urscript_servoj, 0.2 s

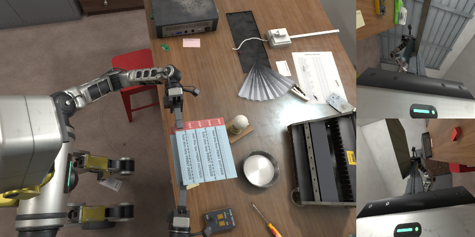R joints 33 30 -19 105 -69 61 39, 459 -50 212, 13 99 0, 0 0 -100, 0. L joints 35 43 -14 98 -50 70 32, 458 148 241, 9 -100 1, 1 1 100, 0. Torso joints 275. Camera 433 -118 1001, 3 36 -93, 100 -5 1
servoj([0.5712, 0.5188, -0.3361, 1.8263, -1.2002, 1.0588, 0.6740]) # right
rq_move(255) # right
servoj([0.6032, 0.7458, -0.2411, 1.7148, -0.8774, 1.2176, 0.5655]) # left
rq_move(255) # left
set_torso([0.275])

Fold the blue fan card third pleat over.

servoj([0.5683, 0.5178, -0.3353, 1.8290, -1.2031, 1.0500, 0.6774]) # right
servoj([0.6104, 0.7450, -0.2465, 1.7093, -0.8769, 1.2291, 0.5650]) # left
rq_move(254) # left
